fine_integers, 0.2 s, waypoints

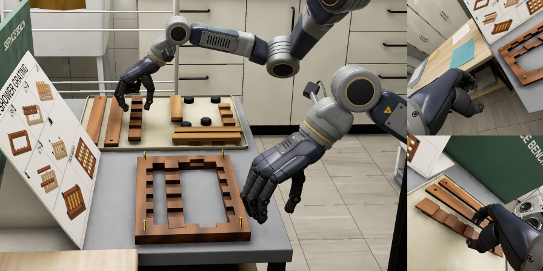R 554 -434 931, 0 -1 -100, 99 -15 0, 41, tips 15 19 124, 24 75 125, 6 75 125, -10 40 65, -22 39 59. L 417 307 1025, 0 0 -100, -100 0 0, 41, tips 15 -19 124, 21 -75 125, 4 -75 125, -12 -75 122, -27 -78 109. Base. Camera 733 1140 1545, -21 -89 -41, -98 22 2
55443,-43448,93067,23813,20412,-48,4056,1454,1898,12413,2381,7454,12533,588,7454,12541,-971,4044,6549,-2159,3857,5919,41742,30746,102513,22199,-22185,-13,4086,1530,-1875,12411,2095,-7460,12532,412,-7462,12523,-1243,-7543,12169,-2748,-7760,10883,0,0,0

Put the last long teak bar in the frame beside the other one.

55605,-43386,91794,23805,20408,-45,4057,1465,1873,12414,2378,7460,12530,585,7460,12537,-976,4042,6537,-2124,3845,5862,41747,30739,102513,22202,-22190,0,4115,1542,-1842,12415,2092,-7507,12542,409,-7465,12540,-1246,-7524,12166,-2741,-7744,10884,-6,-2,-1
